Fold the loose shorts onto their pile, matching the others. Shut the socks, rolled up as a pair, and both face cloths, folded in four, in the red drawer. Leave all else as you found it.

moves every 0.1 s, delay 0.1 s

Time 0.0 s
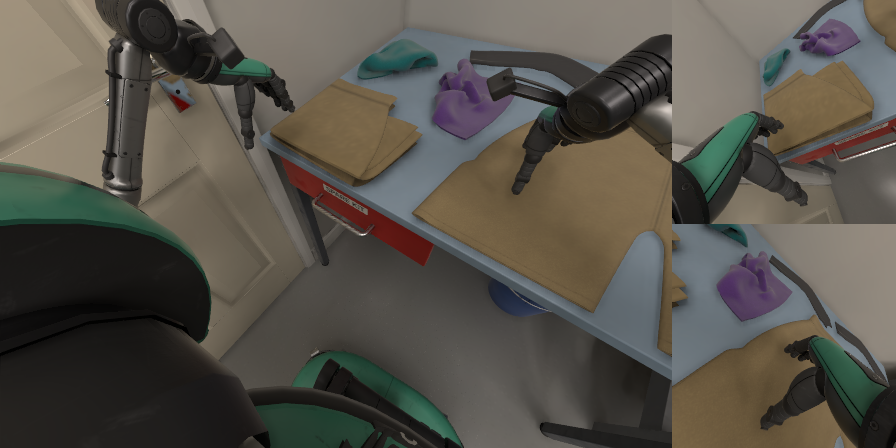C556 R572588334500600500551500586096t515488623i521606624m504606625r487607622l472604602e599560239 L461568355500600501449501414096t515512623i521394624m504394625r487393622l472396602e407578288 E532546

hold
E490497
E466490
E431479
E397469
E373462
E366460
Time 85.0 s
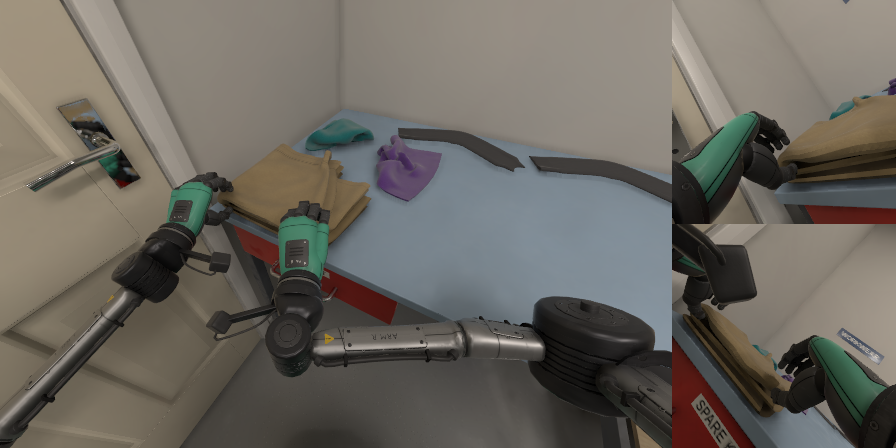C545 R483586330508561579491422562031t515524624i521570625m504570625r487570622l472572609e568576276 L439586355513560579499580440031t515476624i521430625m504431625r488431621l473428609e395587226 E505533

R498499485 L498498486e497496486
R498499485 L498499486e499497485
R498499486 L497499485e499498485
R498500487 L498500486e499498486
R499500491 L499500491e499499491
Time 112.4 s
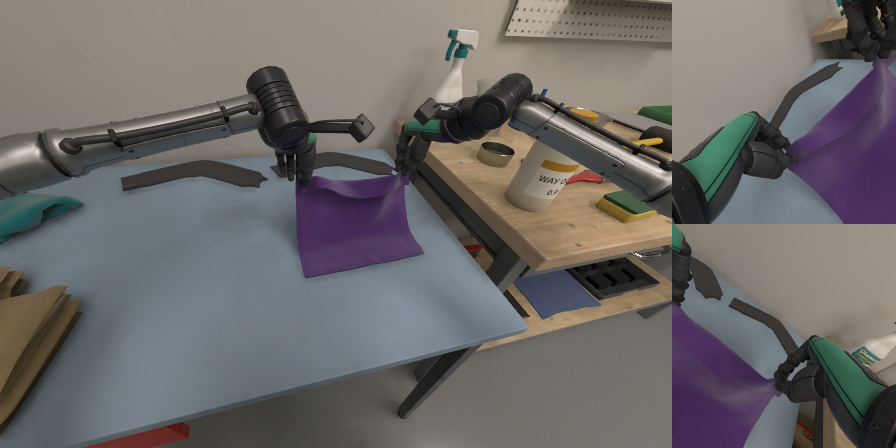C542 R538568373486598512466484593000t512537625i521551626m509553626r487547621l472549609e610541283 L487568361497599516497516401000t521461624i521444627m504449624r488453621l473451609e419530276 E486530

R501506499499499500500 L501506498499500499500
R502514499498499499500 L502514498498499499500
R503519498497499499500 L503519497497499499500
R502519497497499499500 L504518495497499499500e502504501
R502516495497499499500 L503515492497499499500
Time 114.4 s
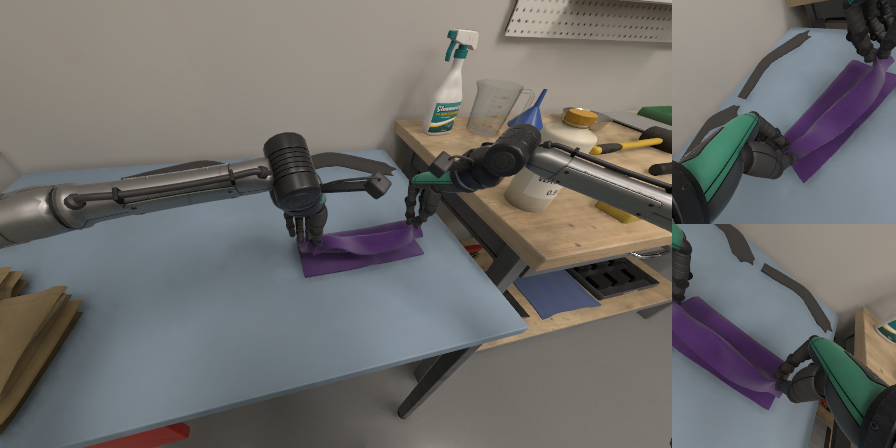C542 R545587350492599489461507592000t512537625i521551626m509553626r487547621l472549609e618540272 L494586335503600493501493400000t521461624i521444627m504450624r488453621l473451609e416538275 E486530

R502513490495500499500 L502514490496500499500
R501514497497500499500 L501515496497500499500
R498516504 L500516504
R497518509 L499517509
R497513508 L499513508
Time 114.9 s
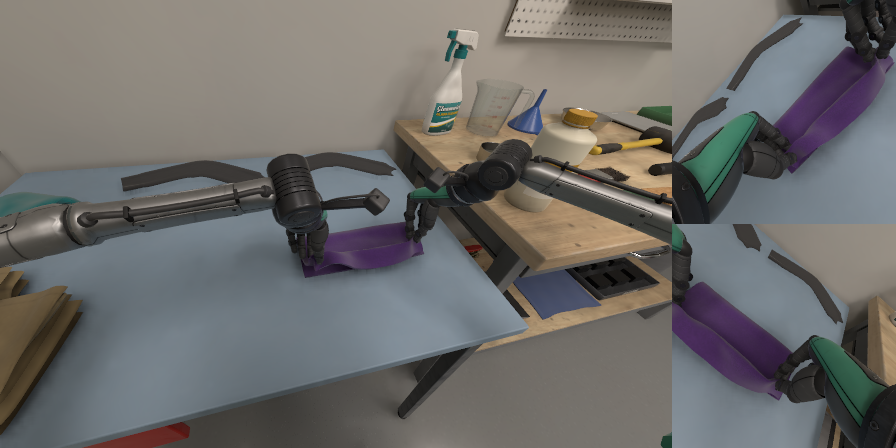C542 R545594349494599484461512591000t512537625i521551626m509553626r487547621l472549609e617542273 L494594334504599489501489401000t521461624i521444627m504450624r488453621l473451609e417542275 E486530

L499506504
hold
hold
hold
hold
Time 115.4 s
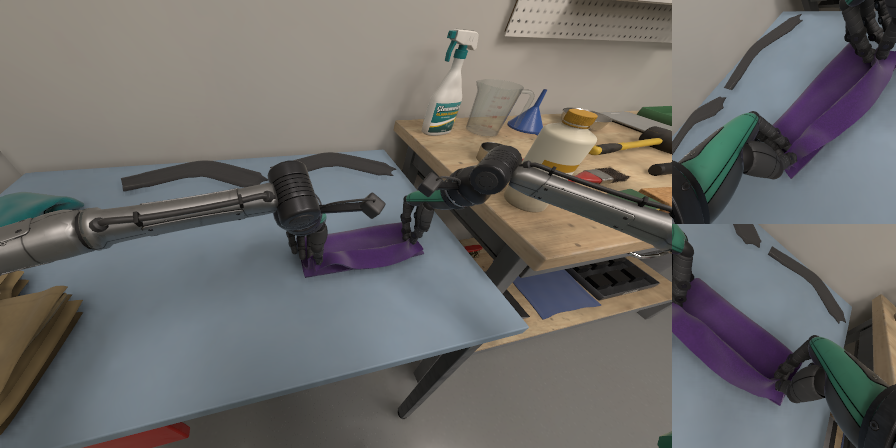C542 R544596350494599485461512591000t512537625i521551626m509553626r487547621l472549609e617543274 L494596335504599489501489401000t521461624i521444627m504450624r488453621l473451609e417542275 E486530

R500501502501500500500 L500501502501499500500
R500502504502500501500 L499502504502499500500
R499503505503500501500 L499503505502500501500
R499503505503501501500 L499503505502500501500e501497501
L499501504
R500500502 L499500502
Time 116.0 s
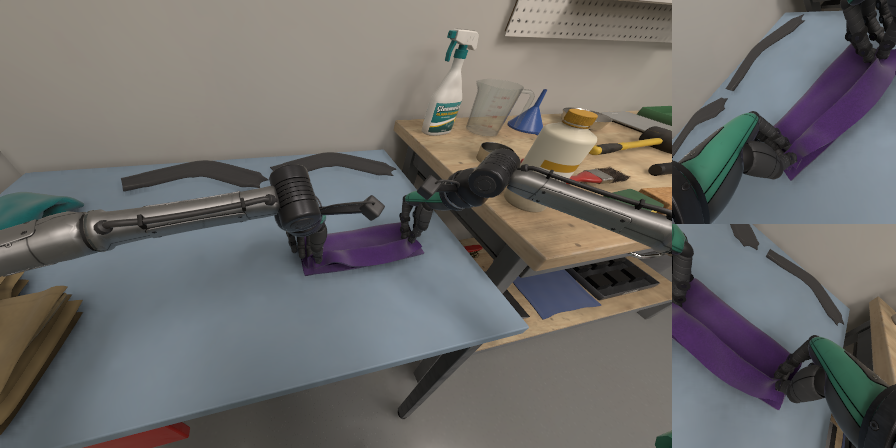C542 R544597352492599488462508592000t512537625i521551626m509553626r487547621l472549609e617544274 L494597337503600492502492400000t521461624i521444627m504450624r488453621l473451609e417542275 E486530

hold
hold
hold
Rt508541477i497478489m496488493r500503501l499502500 L500499500501500500500t500463479i498525488m501507496r499497501l499497500
R499499499501499500500t505518492i499497498m496501498r500510501l498511502 Lt496485493i499506496m500493500r499488502l497487502
Rt503488499i500521501m496518500r499525502l498524501 L500499500501500500500t494514500i500485499m500477501r499469502l498474501
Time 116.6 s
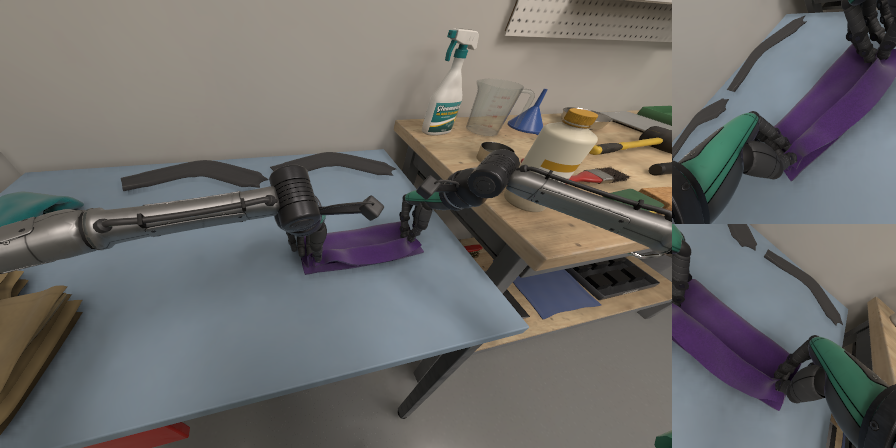C542 R544597352492599489461507592000t512538624i522552626m507555626r487550622l471552610e617544274 L494597337503600493502493400000t521461624i521443627m504448624r487450622l472447610e417542275 E486530

R500498500501500500500t503476500i499526500m498521500r499525501l500526500 L500498500501500500500t494525500i500478498m500473501r500472500l500473500
R500498501501500500500t504471500i499525499m498519499r501519499l501518499 Lt494530501i500477498m501476500l502483499
Rt501482500i500515498m499513499r501510499l501510499 L500498500501500501500t498519500i500486499m501488500r501492498l502491498
R500498500501500500500t500494500i500505499m499506500r501507499l502506499 L500499500501500501500t500506500i500496500m500497500l501495499
R500498500501500501500t499501500 L500498500t500499500
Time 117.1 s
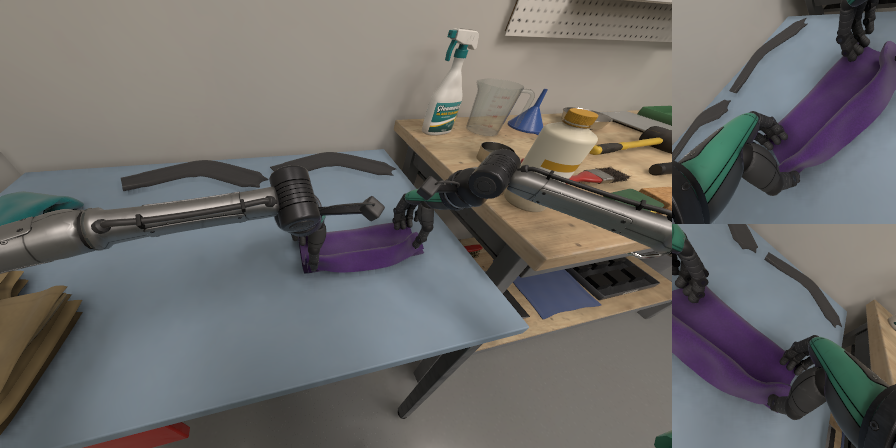C542 R544596353492599490461506592052t515513624i521580625m504579625r488577622l471579610e617543274 L493596338502600495502495400054t515488624i521419625m504419625r487421622l472420609e417542275 E486530

L500498500501500500500
R500499499501500500500t500501500
L500499500501500500500
hold
hold
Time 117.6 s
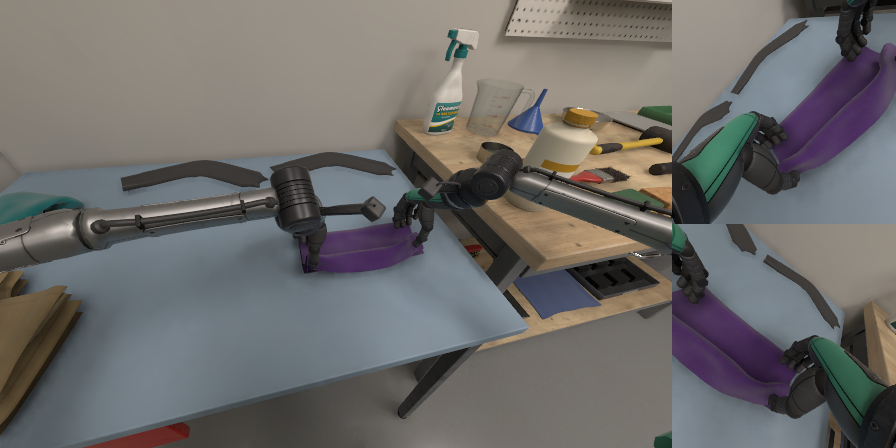C542 R544596353492599492461504592050t515514624i521579625m504580626r488580622l473582609e617543273 L493596338502600496502496400051t515486624i521420625m504420625r487420622l472418609e417541275 E486530

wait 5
R500491500501500501500 L500492499501500500500
R500484500502500501500 L500485500502500501500
R500479500503500501500 L500480500503500501500
R500480499503500500500 L500480500
R500480500503500501500 L500480500502500501500
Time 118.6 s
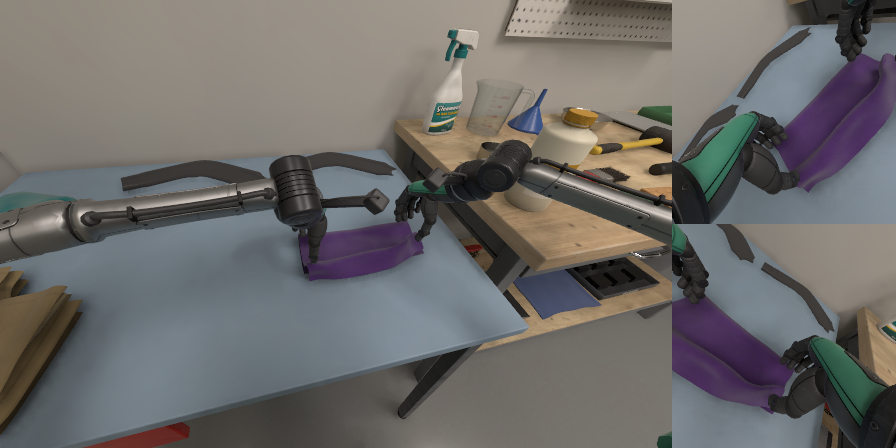C542 R544589353491599495461501592050t515514624i521579625m504580626r488580622l473582609e618541272 L493589338501600499502499400051t515486624i521420625m504420625r487420622l472418609e416539275 E486530

R500480500 L499480500502500501500
R500480500502500501500 L500481500503500501500
R500481500502500501500 L500482500e499489500
R500488500 L500488500
L500495500501501500500
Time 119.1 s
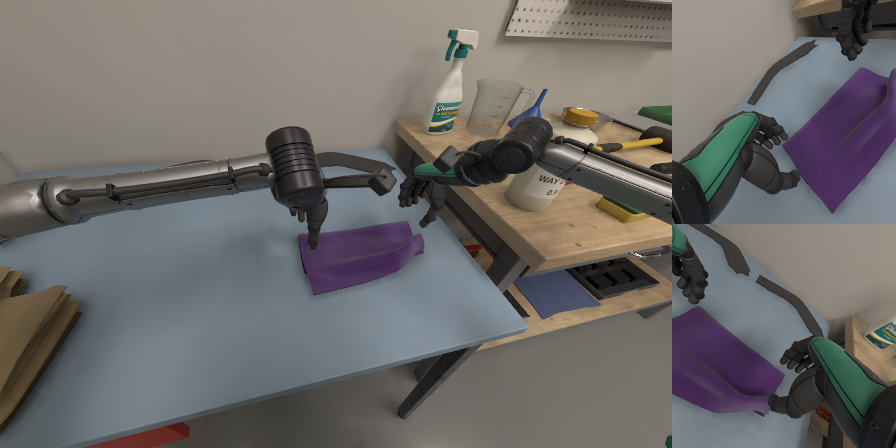C542 R544580353489599498461497592050t515514624i521579625m504580626r488580622l473582609e619540271 L493580338500600502502502400051t515486624i521420625m504420625r487420622l472418609e416534275 E486530

L500499500
L500500500500500500500
hold
hold
R502500495501500499500i500499500m500499499r500496500l500496500 L504502490t500495500i500505500m500505500r500505500l500505500
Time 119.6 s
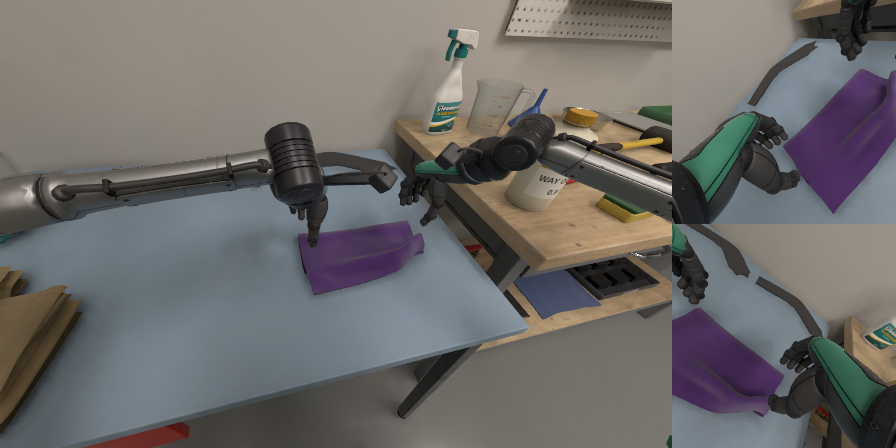C542 R544580353489599498461497592050t515514624i521579625m504580626r488580622l473582609e619540271 L493580338500600503502503400051t515486624i521420625m504420625r487420622l472418609e416534275 E486530

R505501490t501511499i500495500m500497499 L507505481500499500500i500511500m500510500l500510500
R506503487500501499500t500502500i500498500m500498500r500498500l500499500 L508508476500498500500t500495500i500510500m500505500r500505500
R506504488t500507500i500496500m500498500r500499500l500499500 L508509478500498500500t500496500i500505500m500505500r500505500l500504500
R505506489500501499500t501518496i500489498m500494499 L507510481500498500500t500496500i500502500m500503500r500505500l500502500
R504507491t500502500i500499500m500499500 L506511483500498500500
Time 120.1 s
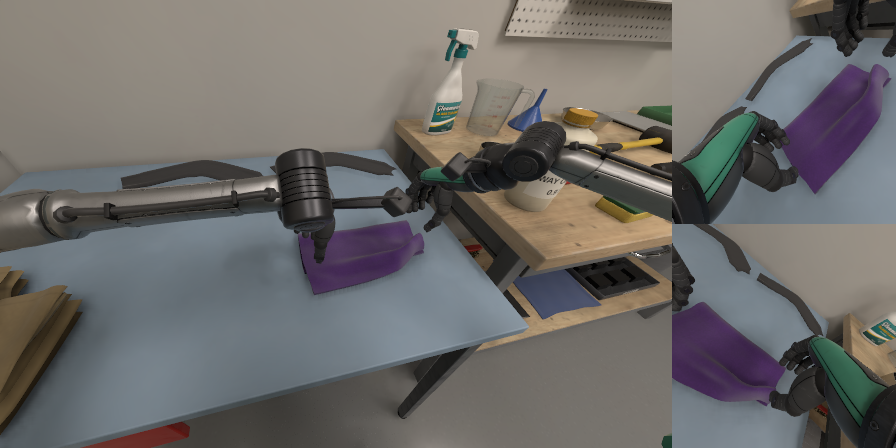C542 R546582348490600499462497592036t515523624i521573625m504576625r488576622l473578609e622537266 L497584329500600503504503400035t515479624i521430625m504429625r487428622l472427609e416536275 E486530

R503508494t500495501m500499501 L504511487t500499500i500499500m500499500
R502509495500501499500 L503511490500498500500t501494499i500504499m500502499e503502501
R501510497 L502512494t500499500i501500500m500501500
R500512499 L502512496t500496500i500502500
R500516500 L501514497t501489498i500505499m500503500
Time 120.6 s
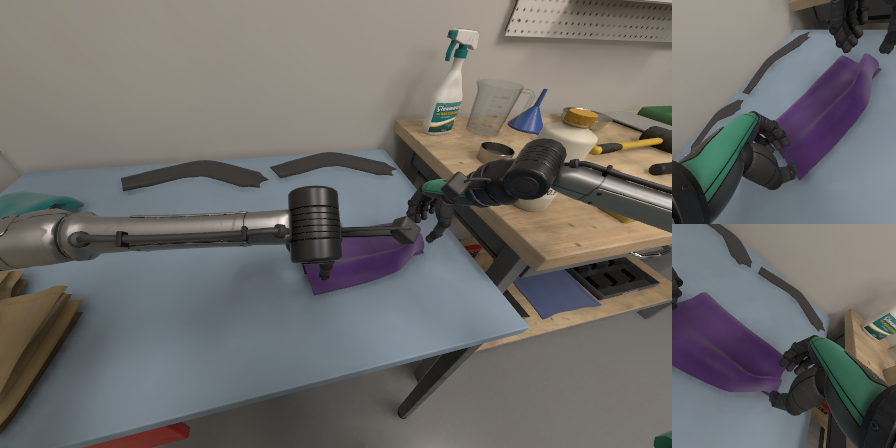C542 R547587346491600500463497593041t515519625i521575625m504575626r488576622l473578609e622537264 L498590324500600503507503400029t515476624i521432625m504431625r487430622l472428609e417539276 E486530

R500519500 L501514498t500500501i500499500m500499500
R500522500 L500515499m500499500
R501522500 L500515499i500496501
R501515500 L500510500t500503500
L500504500
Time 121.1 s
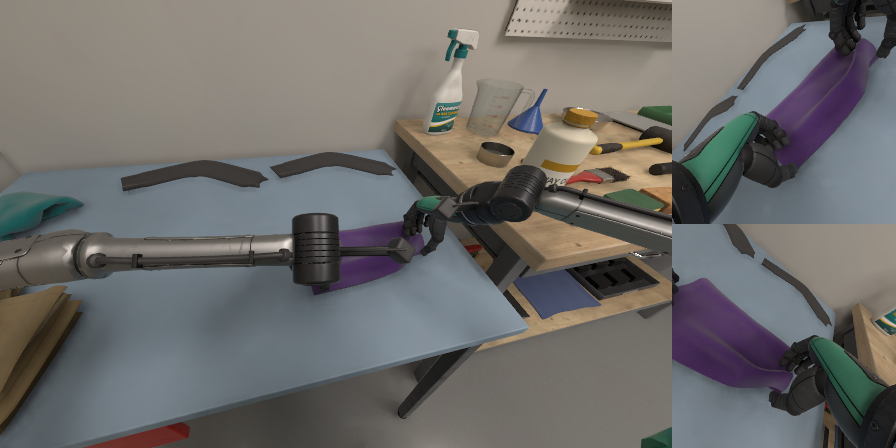C542 R548596346492600499463497593041t515519625i521575625m504575626r488576622l473578609e622539265 L499597324500600503507503400030t515475625i521431625m504431625r487430622l472428609e418542275 E486530

hold
hold
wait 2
L500501500
L500502500
L500503500
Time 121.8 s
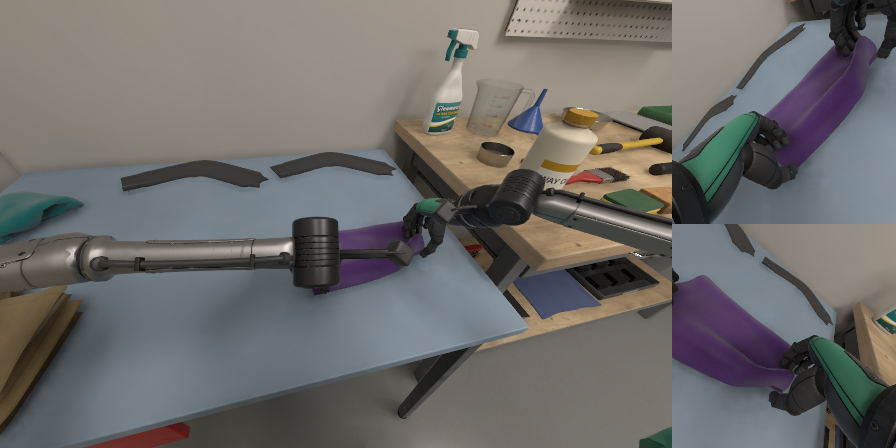C542 R547597346491600500463497593041t515519625i521575625m504575626r488576622l473578609e622539265 L499598324500600503507503400030t515476624i521431625m504431625r487430622l472428609e418543275 E486530

L500503500
L500503500
L500503500
L500503499
L500502499
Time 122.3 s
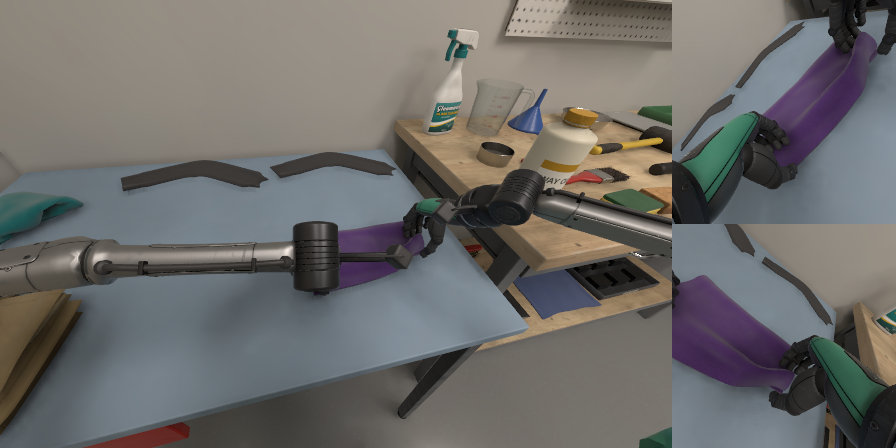C542 R547597346492600500463497593041t515519625i521575625m504575626r488576622l473578609e622539265 L499600324500600503507503400030t515476624i521431625m504431625r487430622l472428609e418544275 E486530

L500502500
L500502500
L500502500
Lm500500501
L500502500499500500500
Li500499500
hold
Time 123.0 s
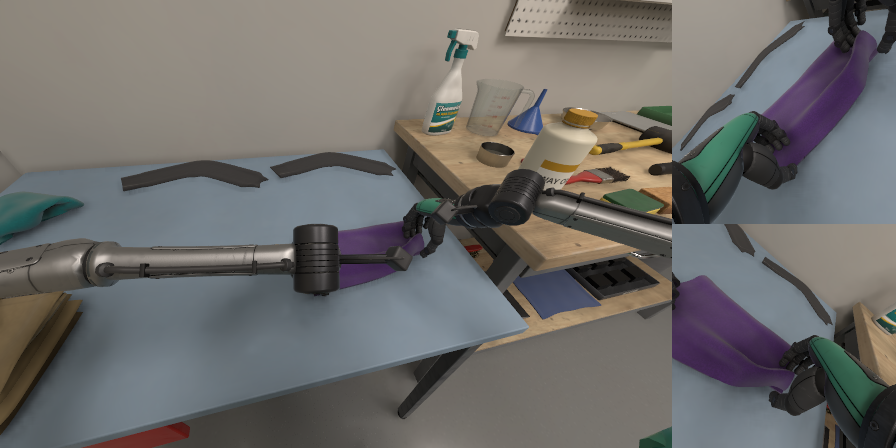C542 R547597346492600500463497593041t515519625i521575625m504575626r488576622l473578609e622539265 L499600324500600503507503400030t515476624i521431625m504431625r487430622l472428609e418544275 E486530

Lt500497500i500502500m500503500r500503500l500503500
Lt500495500i500504500m500505500r500505500l500505500
Lr500505500l500505500
Lt500496500i500504500m500505500r500505500l500506500
Lt500496500i500504500m500505500r500505500l500506500
Lt500496500i500504500r500505500l500506500
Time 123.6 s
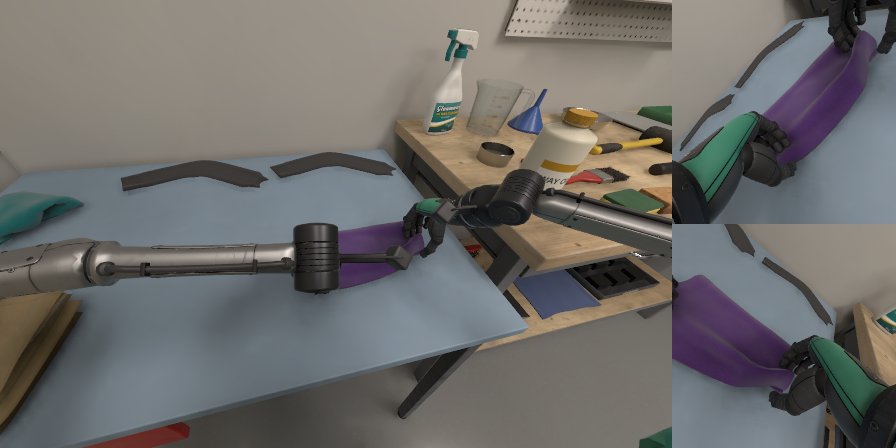C542 R547597346491600500463497593041t515519625i521575625m504575626r488576622l473578609e622539265 L499600324500600503507503400020t515471624i521435625m504437625r487436622l472435609e418544275 E486530

Lt500496500i500504500m500505500r500505500l501506500
Lt500496500i500504500m500504500r500505500l501506500
L500503499t500496500i500504500m500504500r500505500l500506500
Lt500495500i500504500m500504500r500506500l500506500
Lt499495500i500504500m500504500r500506500l500506500
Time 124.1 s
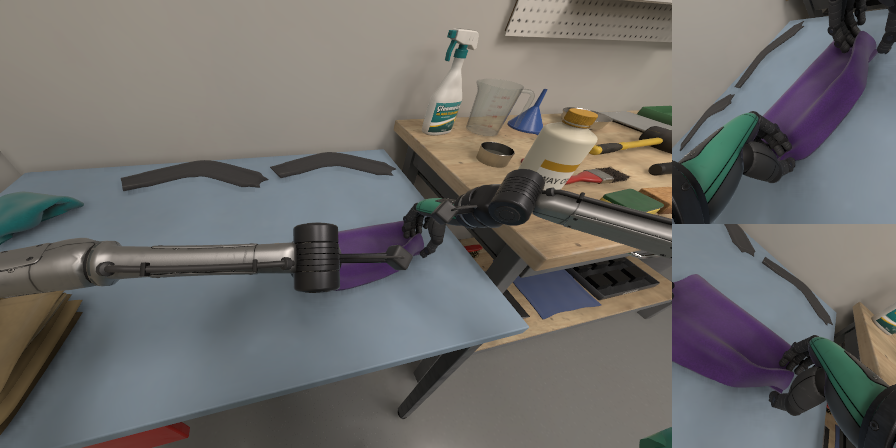C542 R547596346491600500463497593041t515519625i521575625m504575626r488576622l473578609e622539265 L499600324500600503507503400008t515465625i521442625m504443625r487444622l472444610e418544275 E486530

L499502499t500495499i500504500m500504500r500506500l500506500
Lt500494499i500505500m500504500r500506500
Lt500493499i500505500m500505500
Li500506500m500505500r500503499
Lt500498499i500502499m500506499
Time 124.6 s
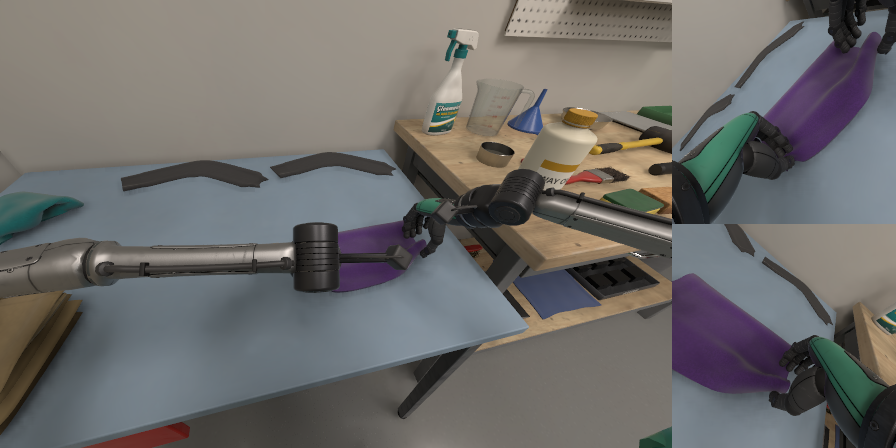C542 R547597346491600500463497593041t515519625i521575625m504575626r488576622l473578609e622539265 L499600324500600503507503400003t515463625i521445626m504447626r487452622l472451610e418544275 E486530

L500503499t501487496i500508497m501504498
Lt503469487i499516493m501508495
Lt506455476i498524489m501512493
L500502499t506453472i497526487m501513492
Lm502513493
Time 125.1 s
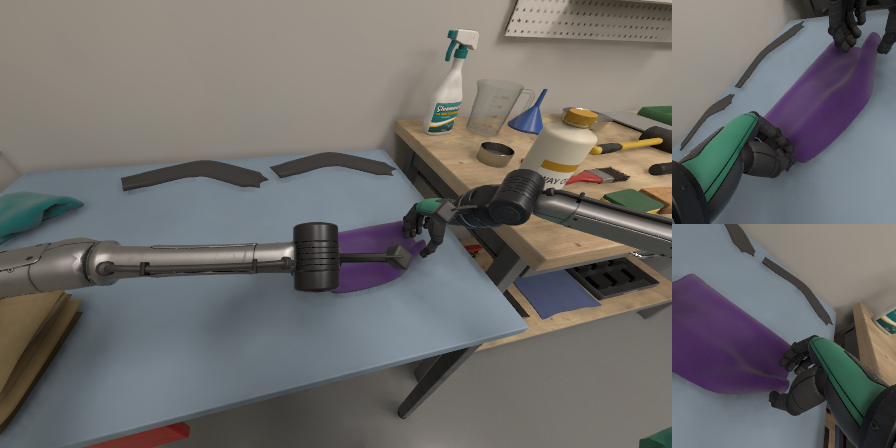C542 R547596346492600500463497593041t515519625i521575625m504575626r488576622l473578609e622539265 L499600324500600503507503400000t515461625i522447626m502449625r487453621l472451610e418544275 E486530

hold
hold
hold
Lt507454472i498527486
hold
L499503500
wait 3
L499502500
hold
L499503500
hold
hold
Rt500503500i500498501m500496500r500497500l500498500
Rt500505500i500496501m500494500r500495500l500496500
Rt500505500i500495500r500495500l500496500
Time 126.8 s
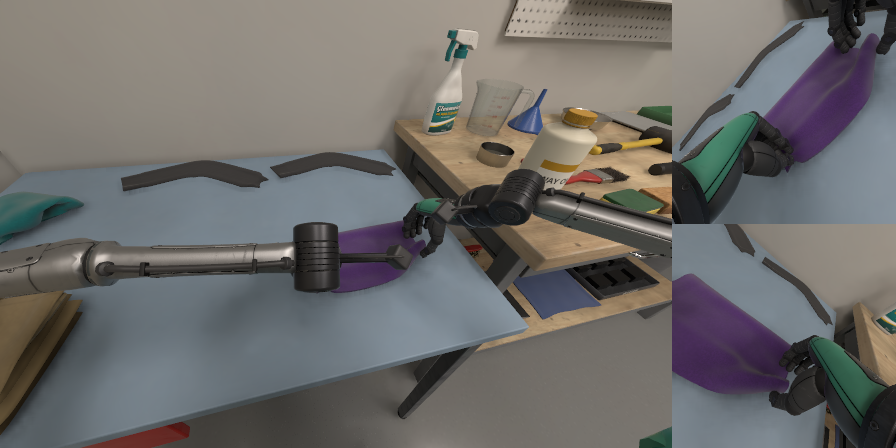C542 R547596346491600500463497593037t515521625i521574626m504572626r488574622l473576609e622539265 L499600324500600503507503400000t515461625i521447626m501449625r487453621l472451610e418544275 E486530

Rt500505500i500493500m500494500r500495500l500495500
Rt500504500i500493500m500494500r500495500l500495500
Rt500504500i500494500m500494500r500495500l500495500
Rt500505500i500493500m500494500r500495500l500495500
Rt500505500i500493500m500494500r500495500l500495500
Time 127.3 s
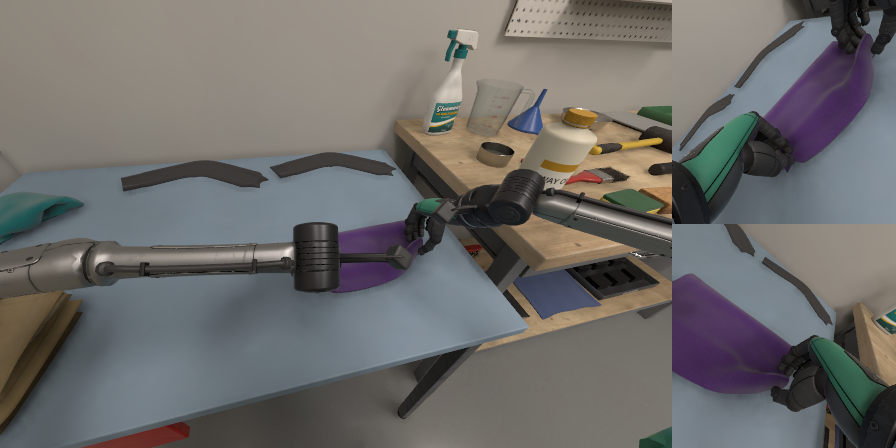C542 R547596346491600500463497593021t516527625i521564626m504563626r488566622l472569609e622539265 L499600324500600503507503400000t515461625i521447626m501449625r487453621l472451610e418544275 E486530

Rt499505500i500493500m500494500r500495500l500495500
Rt499505500i500493500m500494500r500495500l500495500
Rt500505499i500493499m500494499r500495500l500494500
Rt500505499i500493499m500494499r500495500l500495500
Rt500505500i500493499m500494500r500495500l500494500
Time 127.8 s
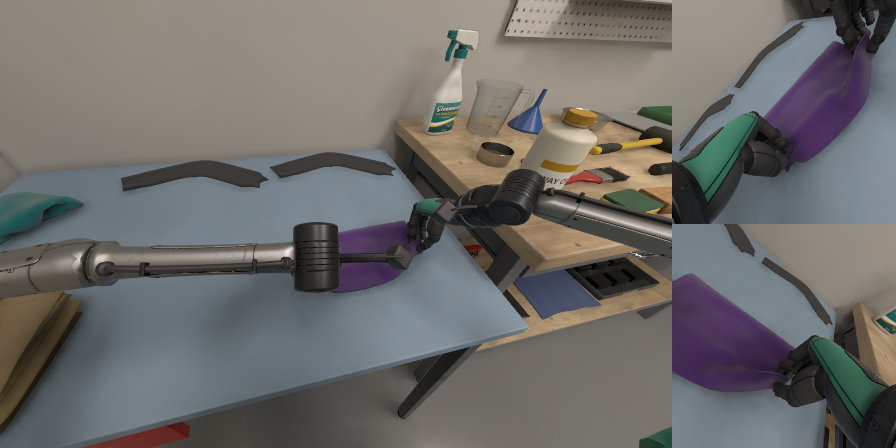C542 R547596346491600500463497593005t515534624i521554626m504554625r488558622l472560609e622539265 L499600324500600503507503400000t515461625i521447626m501449625r487453621l472451610e418544275 E486530

Rm500495500r500495500l500494500
Rt500506500i500494499m500494500r500495500l500494500
Rt501511497i499493498m501496498r500493500l501492500
Rt503529488i498483493m501491495r500493500
Rt505543477i497476488m502486492
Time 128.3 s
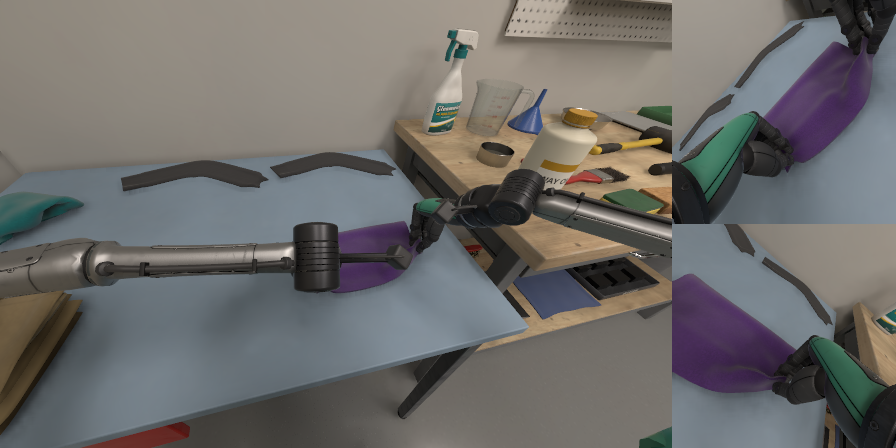C542 R547596346491600500463497593002t515534625i521551626m504551626r488549622l472550610e622539265 L499600324500600503507503400000t515461625i521447626m501449625r487453621l472451610e418544275 E486530

Rt506547473i497473486m501485492
hold
hold
Ri496472485
R499497501 L498498502
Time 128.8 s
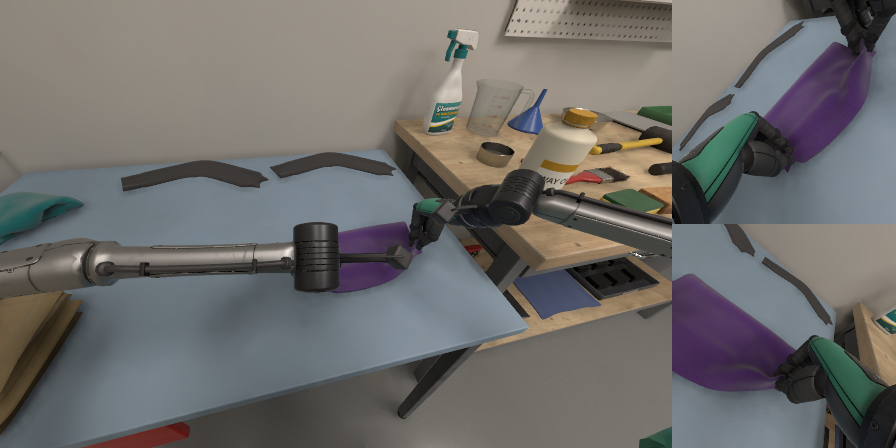C542 R547596346491600500463497593000t514539624i522552626m505542622r488547622l473549609e622539265 L499600324500600503507503400000t515461625i521447626m501449625r487453621l472451610e418544275 E486530

R498492504t508541475 L497490505
R498488506500500501500 L497483509500500501500
R498487507 L497480510
R498488508 L497480511
R497489509 L496482513
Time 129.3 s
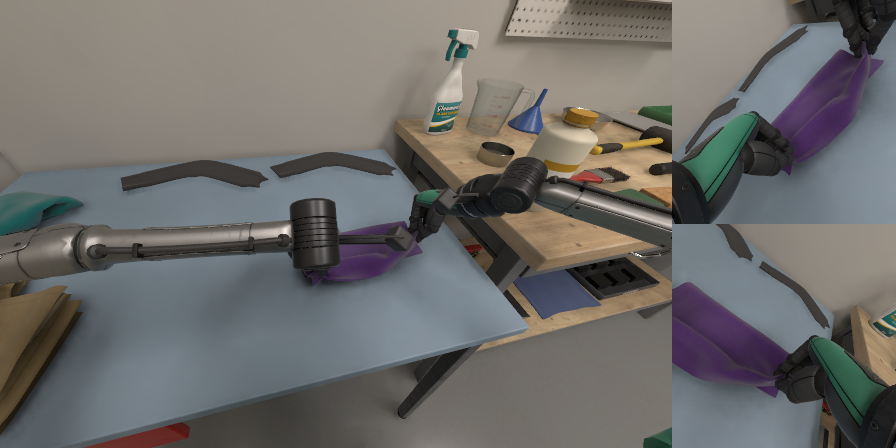C542 R547591349491600500463497593000t514540624i522552626m505542622r488547622l473549609e621539266 L498592327499600502507503400000t513458624i521448626m501449625r487453621l472451610e418541276 E486530

R496490511e496500509 L496483515
R496490512 L496484516
R496489514 L495484518
R496491514 L495486519e502490501
R496492515 L495488519
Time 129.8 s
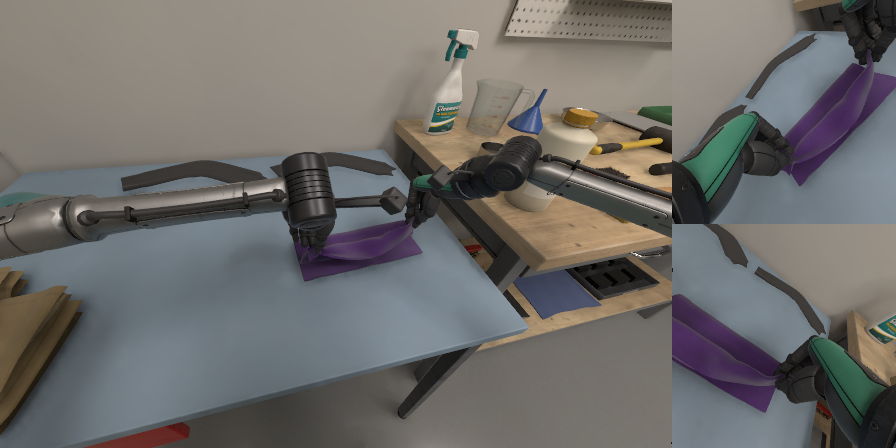C542 R545587355491600499463497593000t514540624i522552626m505542622r488547622l473549609e619540272 L495585336499600502507502400000t513458624i521448626m501449625r487453621l472451610e418537276 E486530

R496493515 L495489520
R496495515 L494491520
R495496516 L494493520
R495498516 L494495520
R496498516 L495496520
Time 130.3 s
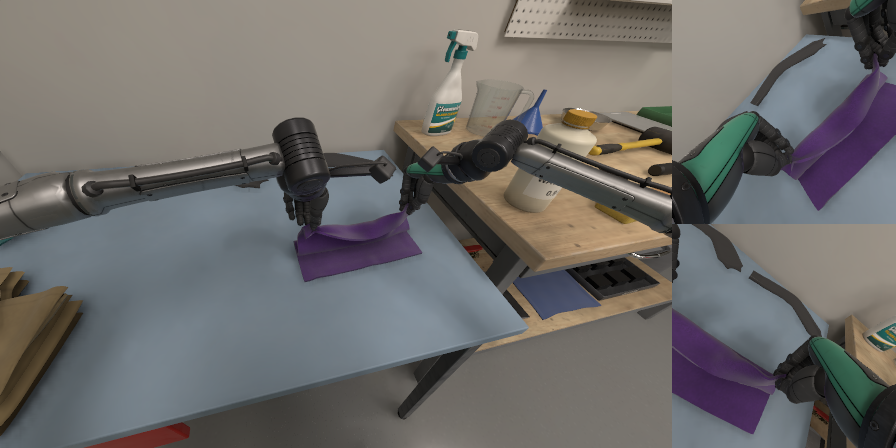C542 R542585363491600499463497593000t514540624i522552626m505542622r488547622l473549609e614543278 L492581346499600502507502400000t513458624i521448626m501449625r487453621l472451610e420535277 E486530

R496498516 L495496520
R495497517 L495497521
R495498517 L494497522
R495499517 L494498522
R495500518 L494498522e508496503
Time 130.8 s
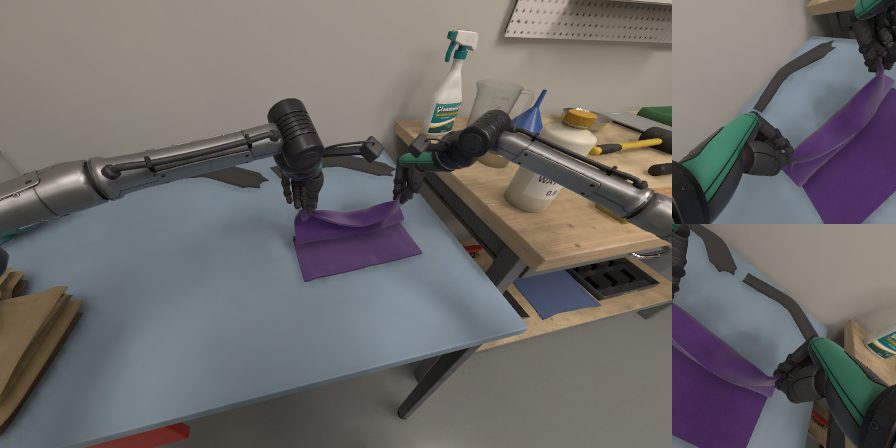C542 R540584371491600499463497593000t514540624i522552626m505542622r488547622l473549609e609545284 L489579357499600502507502400000t513458624i521448626m501449625r487453621l472451610e424536278 E486530

R494499518 L494499522
R496499515 L495498518
L497499510
hold
hold
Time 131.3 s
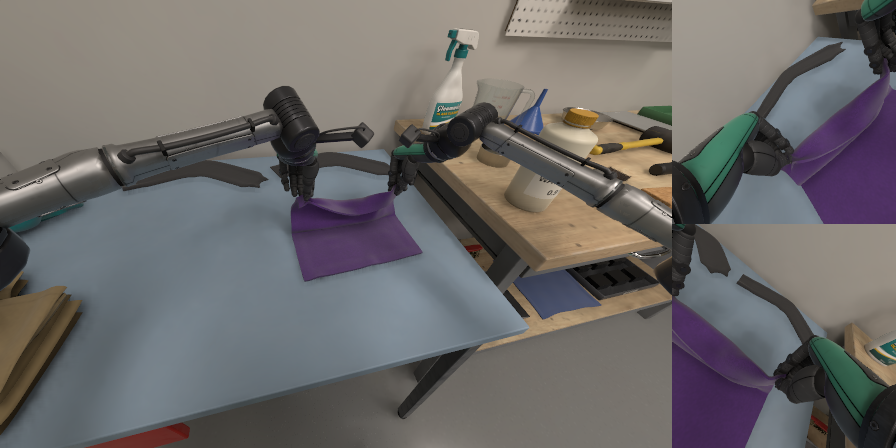C542 R538584377491600499463497593000t514540624i522552626m505542622r488547622l473549609e605546288 L488579364500600502507503400000t513458624i521448626m501449625r487453621l472451610e427534279 E486530

hold
hold
R500502495500499500500 L501503493500498500500
R501504490500497500500 L502506487500497500500
R502505487500496500500 L502508483500497500500
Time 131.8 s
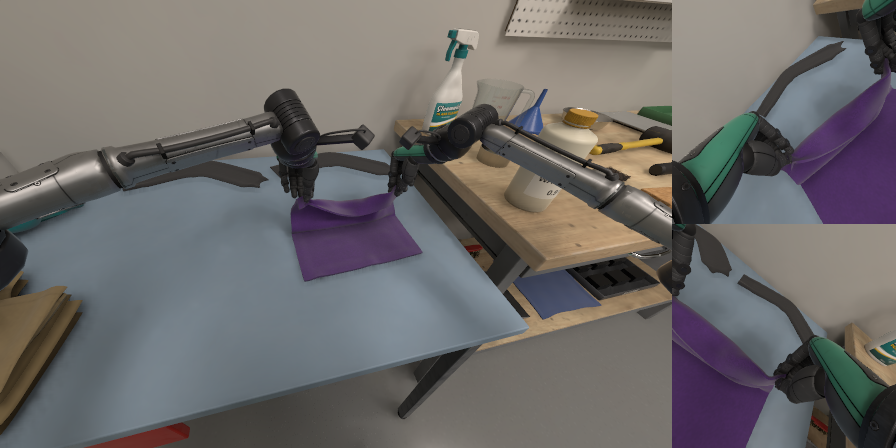C542 R538585375491600499461497592000t514540624i522552626m505542622r488547622l473549609e606546287 L488580361500600503509503400000t513458624i521448626m501449625r487453621l472451610e426535279 E486530

R502505487499497500500 L502508483500497500500
R502506487499498500500 L502508483
R503506487 L502508484499498500500
R503506486500499500500 L503508484
R503506486 L504508484
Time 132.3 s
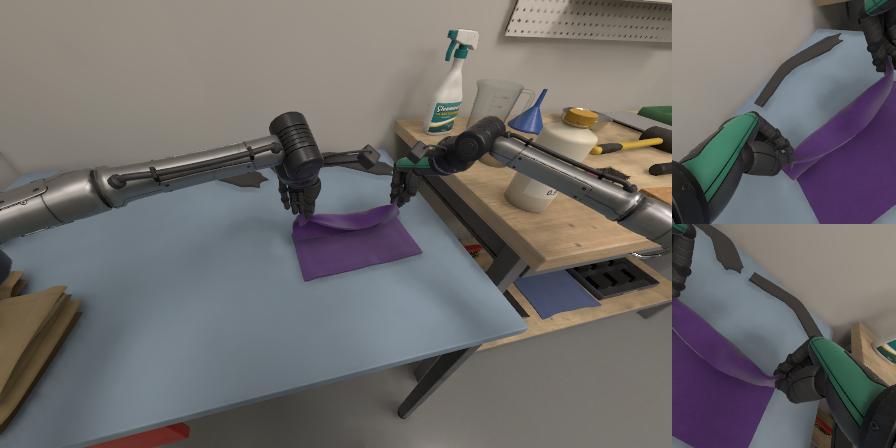C542 R540587369491600499458497591000t514540624i522552626m505542622r488547622l473549609e610545283 L489584353500600502512502401000t513458624i521448626m501449625r487453621l472451610e422537278 E486530

R503507486 L503509483e494501498
R504507486 L503509484
R503507486 L504509484
R503507486 L504510485
R503507487 L504510485
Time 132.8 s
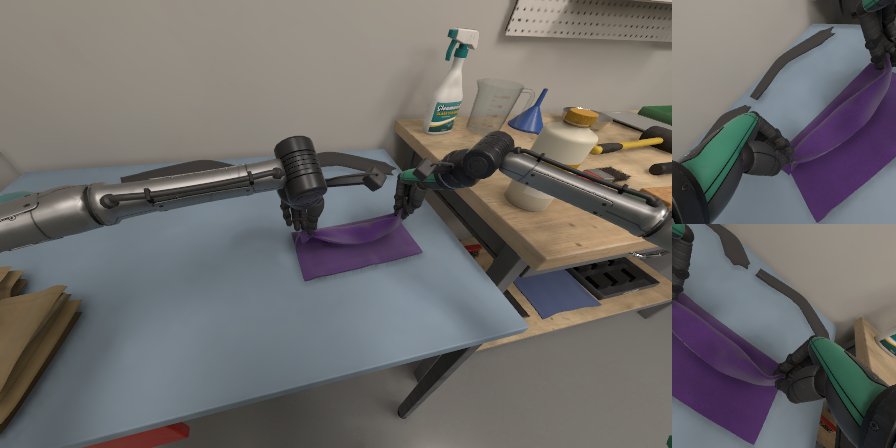C542 R542591361491600499458497591000t514540624i522552626m505542622r488547622l473549609e614544278 L491589345500600502512502401000t513458624i521448626m501449625r487453621l472451610e420539277 E486530

R504508488 L503510485
R504509488 L504511486
R503509488 L504512487
R503510490 L504513488
R503510491 L503513489
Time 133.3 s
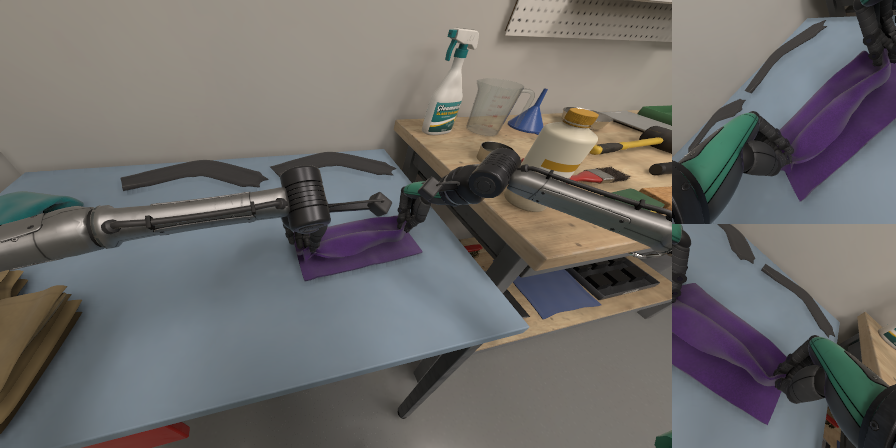C542 R543596356491600499458498591000t514540624i522552626m505542622r488547622l473549609e617543273 L493595339500600502512502401000t513458624i521448626m501449625r487453621l472451610e419542276 E486530

R502507494 L502509494
R501503497 L501504497
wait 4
Rt507541476 Lm504512494
R500499499t506535481i496477489m500499498r499504500l499503500 L500500499t507463479i498521490m503509495r500497501l500497500
R501499498t503513494i498497497m499514502r499515502l497511501 L500500498t504487493i499503497m502497499r500491501l498487501
